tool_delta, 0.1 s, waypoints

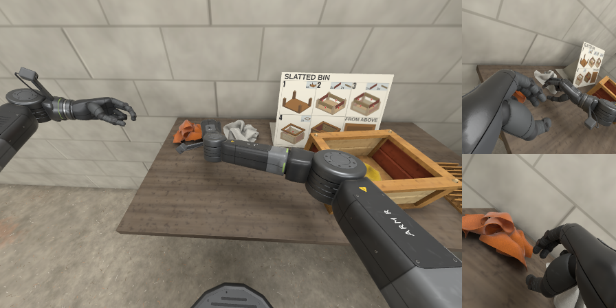R -103 412 525, -11 83 55, -17 -56 81, 36, tips 15 21 124, 23 72 125, 6 72 126, -10 40 66, -21 39 59. L -337 268 430, 86 41 -31, -34 0 -94, 27, tips 15 -26 125, 24 -68 125, 6 -68 125, -10 -40 66, -21 -39 60. Base. Head 3 35. Camera 468, 0 71 71, 100 1 0

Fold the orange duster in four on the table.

R505503508499500500501t500500500i500500500m500499499r500500500l501500500 L500500500500499501500t500500500i500500501m500500500r500499500l500500500 B499500500 E501500
